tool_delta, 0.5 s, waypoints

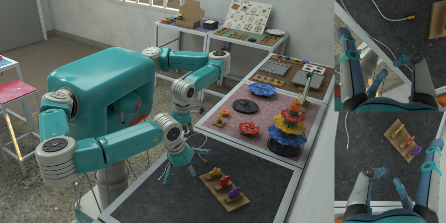R 90 655 688, 36 91 19, 49 -1 -87, 23, tips 0 -18 123, 93 0 111, 0 18 123, -93 0 111. L 75 702 935, 0 100 0, 89 0 -46, 20, tips 0 17 111, 93 0 111, 0 -17 111, -93 0 111. Base. Camera 817, 2 53 85, 100 -3 0

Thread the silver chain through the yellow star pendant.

R500500500500500500501t500500500i503500497m500500500r497500497 L505495618500501501501t500500500i504500496m500500500r496500496 B500500500
